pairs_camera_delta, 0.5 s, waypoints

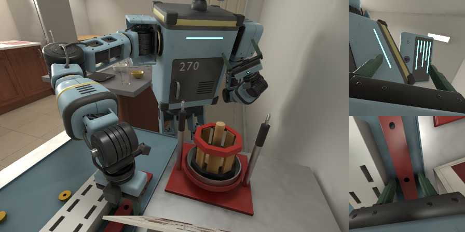R -126 234 445, -4 87 50, 95 19 -26, 54. L 258 -275 696, -58 -69 -43, 77 -29 -57, 110. Base. Camera 1337, 3 -86 -50

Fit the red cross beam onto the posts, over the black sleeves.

R: position x=+0 y=-1 z=-1 grip=-30 | L: position x=+0 y=+1 z=+0
